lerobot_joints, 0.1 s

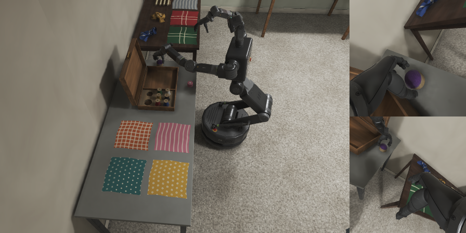R joints 93 75 -53 124 -95 89 -142, 422 -302 1042, 0 1 -100, 98 17 0, 96, tips 15 -12 123, 21 106 124, 4 106 125, -13 107 122, -28 104 102. L joints 83 -4 -47 32 39 -62 11, 734 10 855, 0 0 -100, -95 31 0, 78, tips 15 -1 124, 24 -93 126, 6 -93 125, -10 -40 66, -21 -39 60. Torso joints 213. Base. Camera -55 1702 2336, 22 -58 -78, -94 -34 -2
{"right_j1.pos": 92.6, "right_j2.pos": 75.1, "right_j3.pos": -52.6, "right_j4.pos": 124.1, "right_j5.pos": -95.3, "right_j6.pos": 88.7, "right_j7.pos": -142.4, "right_grip.pos": 100, "right_thumb_x.pos": 14.9, "right_thumb_y.pos": -12.0, "right_thumb_z.pos": 123.1, "right_index_x.pos": 21.1, "right_index_y.pos": 105.6, "right_index_z.pos": 124.2, "right_middle_x.pos": 3.9, "right_middle_y.pos": 106.3, "right_middle_z.pos": 125.3, "right_ring_x.pos": -12.6, "right_ring_y.pos": 106.7, "right_ring_z.pos": 121.6, "right_little_x.pos": -28.2, "right_little_y.pos": 104.4, "right_little_z.pos": 102.2, "left_j1.pos": 82.6, "left_j2.pos": -4.2, "left_j3.pos": -47.2, "left_j4.pos": 32.5, "left_j5.pos": 38.5, "left_j6.pos": -62.3, "left_j7.pos": 10.7, "left_grip.pos": 81, "left_thumb_x.pos": 15.0, "left_thumb_y.pos": -0.5, "left_thumb_z.pos": 124.4, "left_index_x.pos": 24.1, "left_index_y.pos": -93.0, "left_index_z.pos": 125.9, "left_middle_x.pos": 6.5, "left_middle_y.pos": -93.1, "left_middle_z.pos": 125.3, "left_ring_x.pos": -9.7, "left_ring_y.pos": -39.9, "left_ring_z.pos": 66.1, "left_little_x.pos": -21.4, "left_little_y.pos": -38.8, "left_little_z.pos": 59.8, "t1.pos": 212.7, "forward.pos": 0.0, "left.pos": 0.0, "turn_left.pos": 0.0}

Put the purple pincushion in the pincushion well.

{"right_j1.pos": 92.7, "right_j2.pos": 75.1, "right_j3.pos": -52.5, "right_j4.pos": 124.0, "right_j5.pos": -95.2, "right_j6.pos": 88.7, "right_j7.pos": -142.4, "right_grip.pos": 100, "right_thumb_x.pos": 14.9, "right_thumb_y.pos": -12.0, "right_thumb_z.pos": 123.1, "right_index_x.pos": 21.1, "right_index_y.pos": 105.6, "right_index_z.pos": 124.3, "right_middle_x.pos": 3.9, "right_middle_y.pos": 106.3, "right_middle_z.pos": 125.3, "right_ring_x.pos": -12.6, "right_ring_y.pos": 106.7, "right_ring_z.pos": 121.6, "right_little_x.pos": -28.2, "right_little_y.pos": 104.3, "right_little_z.pos": 102.2, "left_j1.pos": 82.5, "left_j2.pos": -4.0, "left_j3.pos": -50.6, "left_j4.pos": 31.6, "left_j5.pos": 41.2, "left_j6.pos": -60.2, "left_j7.pos": 11.3, "left_grip.pos": 80, "left_thumb_x.pos": 15.0, "left_thumb_y.pos": -0.5, "left_thumb_z.pos": 124.4, "left_index_x.pos": 24.0, "left_index_y.pos": -93.2, "left_index_z.pos": 125.8, "left_middle_x.pos": 6.4, "left_middle_y.pos": -93.3, "left_middle_z.pos": 125.3, "left_ring_x.pos": -9.8, "left_ring_y.pos": -40.0, "left_ring_z.pos": 65.4, "left_little_x.pos": -21.0, "left_little_y.pos": -39.3, "left_little_z.pos": 59.5, "t1.pos": 212.1, "forward.pos": 0.0, "left.pos": 0.0, "turn_left.pos": 0.0}
